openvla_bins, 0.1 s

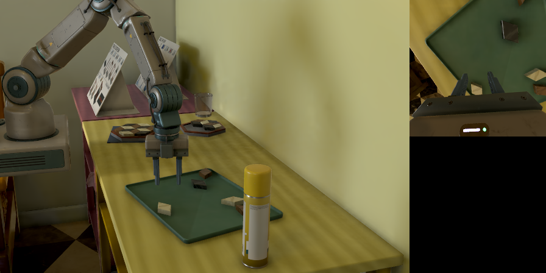R -98 116 1402, 0 95 30, 100 -2 4, 45. Base. Camera 592, 0 -95 -30

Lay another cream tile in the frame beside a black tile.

127 135 116 128 128 128 105 128 128 128
